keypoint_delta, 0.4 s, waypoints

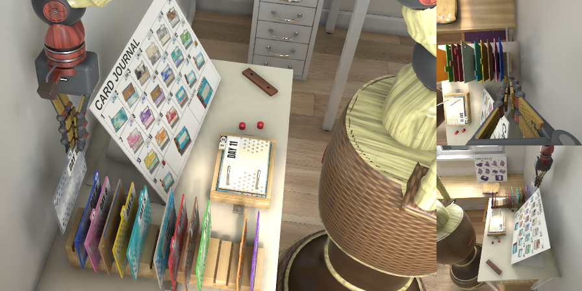R -220 823 686, -2 98 -17, -99 1 14, 2. Camera 1876, 3 77 64, 100 -5 0

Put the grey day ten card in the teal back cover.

R568454529496499501505499499
